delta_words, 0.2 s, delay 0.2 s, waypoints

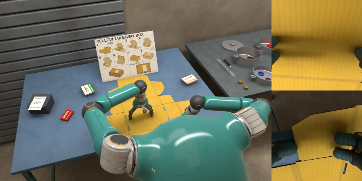R 238 1024 789, -18 98 10, -96 -15 -24, 47, tips 0 -34 130, 12 30 130, -12 30 131. L 1 1011 873, 1 100 0, -96 1 -26, 113, tips 0 66 146, 12 -64 147, -12 -64 146. Base. Camera 1029, -2 68 74, 100 3 0

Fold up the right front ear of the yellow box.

R left 5 up 9 near 2 tipleft 1 close 13t500505503i500500500m500500500 L right 1 down 9 near 1 tipright 1 close 15t500491502i500500501m500501500 B500500500
